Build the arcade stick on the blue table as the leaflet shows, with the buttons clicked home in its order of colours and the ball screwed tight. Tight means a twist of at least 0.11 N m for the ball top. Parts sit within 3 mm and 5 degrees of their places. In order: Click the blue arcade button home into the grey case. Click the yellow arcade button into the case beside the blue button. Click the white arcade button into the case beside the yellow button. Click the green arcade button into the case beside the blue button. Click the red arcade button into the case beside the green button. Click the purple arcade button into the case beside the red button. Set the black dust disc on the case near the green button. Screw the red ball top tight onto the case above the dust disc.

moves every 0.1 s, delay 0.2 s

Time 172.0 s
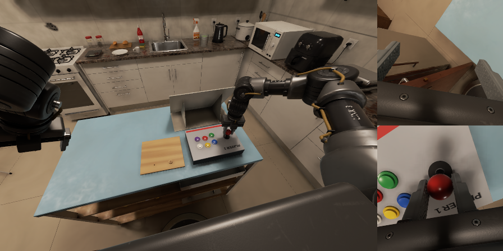C548 R557647363500600500598500480033e604553335 L394576291438578491562555556110e405477269

R498500500500556500500e499500501
R498500500500555500500e498497502
R498500500500555500500
R498500500500556500500e500503500
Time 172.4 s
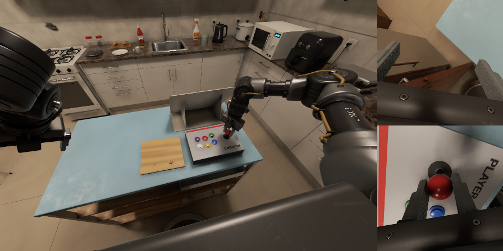C548 R557647363500600500555500416033e604554335 L394576291438578491562555556110e405477269

R498500500500555500500e499498500
R498500500501556500500
R498500500501556500500e501502499
R498500500501556501500e501499500
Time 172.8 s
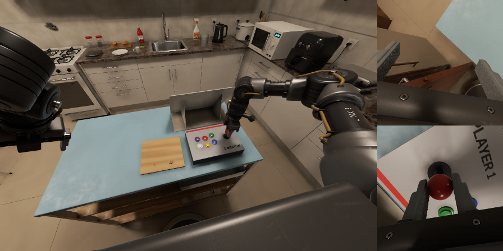C548 R557648363500600500480500402033e604555335 L394576291438578491562555556110e405477269

R498500500501555500500e498496502
R498500500501556500500
R498500500501556500500
R498500500501555500500e500505500
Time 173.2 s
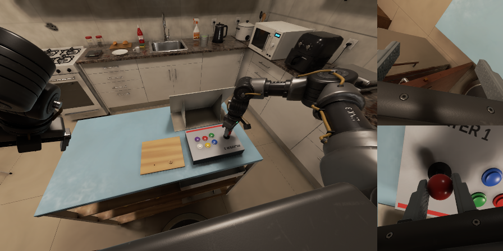C548 R557647363500600500416500445033e605554335 L394576291438578491562555556110e405477269

R498500500500556500500
R498500500500549500500
R498500500500530500500
hold
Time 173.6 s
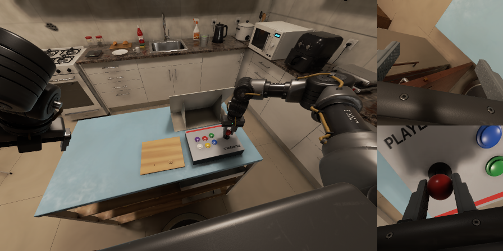C548 R557648363500600500402500518033e605557335 L394576291438578491562555556110e405477270

hold
R499500500500500500500
hold
hold
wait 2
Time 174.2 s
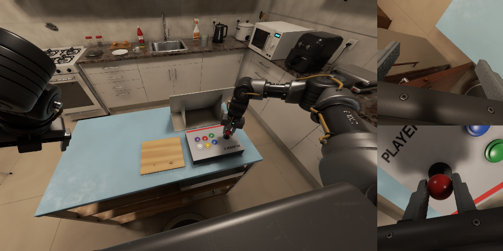C548 R557648363500600500404500528033e605558335 L394576291438578491562555556110e405477270

R499500500500500500510
hold
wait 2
R500500500500489500500
R500500500500471500500
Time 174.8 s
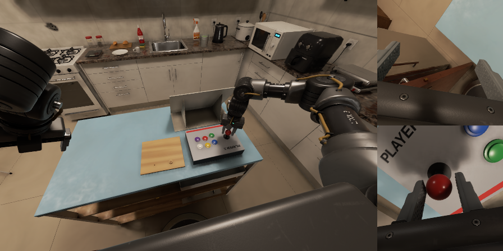C548 R557648363500600500404500528043e605558335 L394576291439578491562555556110e405477269

R499500500500457500500
R499500500500453500500
R500500500500452500500e498492502
R500500500500452500500
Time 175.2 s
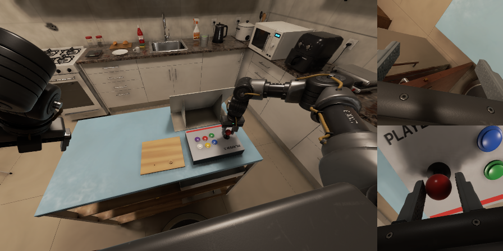C548 R557648363500600500403500477043e605557335 L394576291439578491562555556110e405477269

R500499500500452500500
R500499500500452500500
R500500499500451500500
R500500500500452500500e498492502
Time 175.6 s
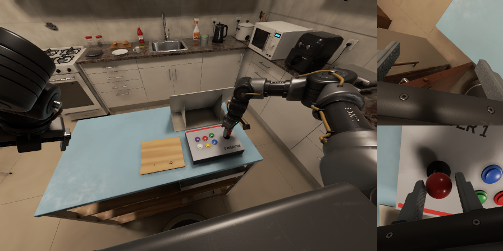C548 R557647363500600500439500420043e604554335 L394576291439578491562555556110e405477269

R500500500500463500500
R500499500500481500500
hold
R500500500
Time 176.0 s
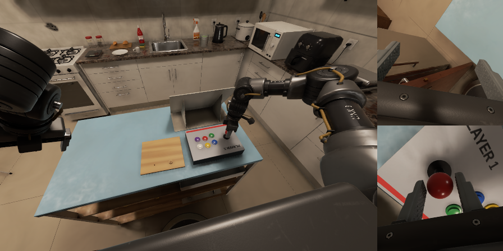C548 R557648363499600500486500401043e604552335 L394576291439578491562555556110e405477270

R500500500500500500460
R500500500500500500460
R500500500500500500460
R500500500500500500490
R500500500500511500490
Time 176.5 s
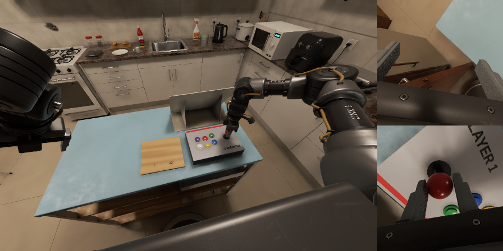C548 R557648363499600500487500401033e604552335 L394576291439578491562555556110e405477269

R500500500500530500490
R500500500501545500500
R500500500500550500500e501505500
R499500499500550500500
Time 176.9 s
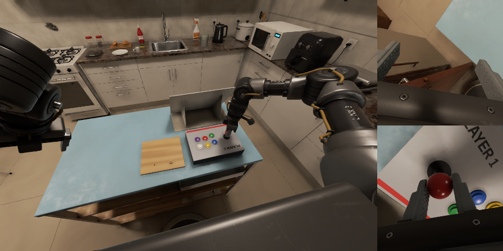C548 R557648363500600500460500408033e604554335 L394576291439578491562555556110e405477269

R499500499500550500500
R499500499500547500500
R499500499500541500500
R499500499500535500500e501502499
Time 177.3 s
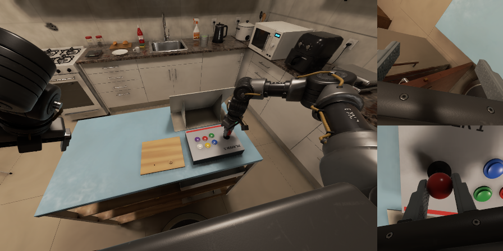C548 R557648363500600500410500456033e605556335 L394576291438578491562555556110e405477269

R498500499500529500500
R498500498500524500500
R498500498500520500500
R498500498500517500500
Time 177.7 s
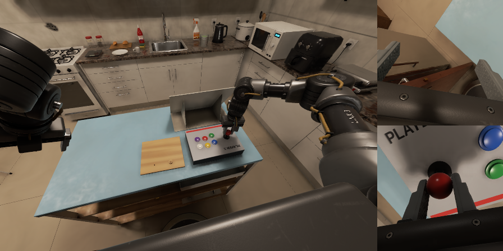C548 R557648364500600500400500502033e605557335 L394576291438578491562555556110e405477269

R498500498500514500500
R498500498500510500500
R497500498500505500500
hold
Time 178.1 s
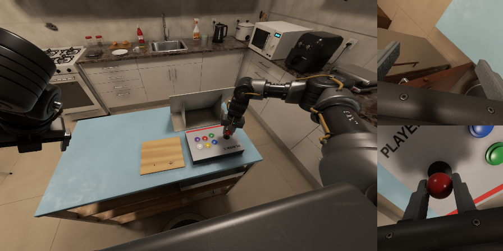C548 R557648364500600500403500525033e605558334 L394576291438578491562555556110e405477269

hold
R499499499
hold
hold
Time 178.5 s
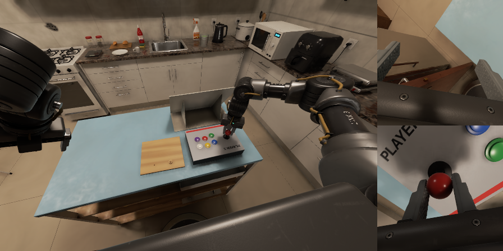C548 R557648364500600500404500527033e605558334 L394576291438578491562555556110e405477269

hold
R500500500
hold
hold
hold
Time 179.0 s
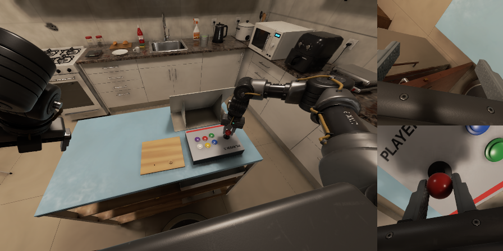C548 R558648364500600500404500527033e606558334 L394576291439578491562555556110e405477270

R500500500500500500517
hold
hold
hold
